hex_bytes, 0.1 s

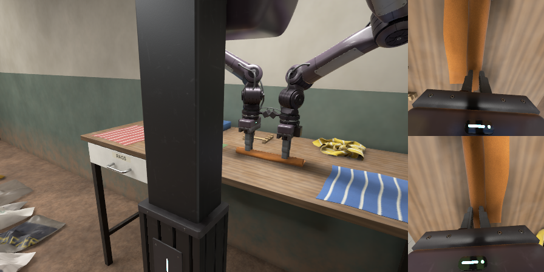R 304 316 832, 1 100 0, 56 -1 83, 13. L 182 316 914, 0 100 1, -56 1 -83, 14. Base. Camera 1202, 0 28 96, 100 0 0

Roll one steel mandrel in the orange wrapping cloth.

8078327FF800800800E097FF7D77FE800800800DFD800800800
